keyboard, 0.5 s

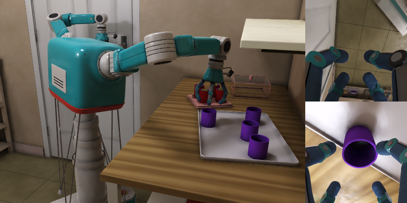R 230 365 1068, -9 99 -7, -25 -9 -96, 69, tips 0 -41 123, 41 0 123, 0 41 123, -40 0 123. L -318 313 1834, -1 100 0, 59 0 -81, 31, tips 0 23 123, 22 0 123, 0 -22 123, -22 0 123. Base. Camera 474, 0 33 94, 100 -1 0

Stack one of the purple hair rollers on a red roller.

R> a1 f23 s6 i1 l2
